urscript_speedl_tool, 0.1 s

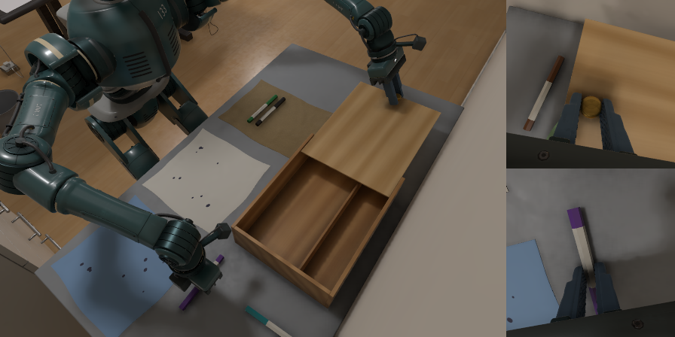R -158 725 233, 0 100 1, 82 1 -58, 12. L 348 639 694, 40 87 -29, -60 1 -80, 23. Base. Camera 739, -5 80 59, 100 6 0

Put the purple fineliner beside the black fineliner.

speedl(in_tool([0.000, 0.000, 0.000, 0.00, 0.00, 0.00]), a=5) # right
rq_move(235) # right
speedl(in_tool([0.000, 0.024, 0.000, 0.00, 0.00, 0.00]), a=5) # left
rq_move(214) # left
set_base([0.000, 0.000, 0.00])
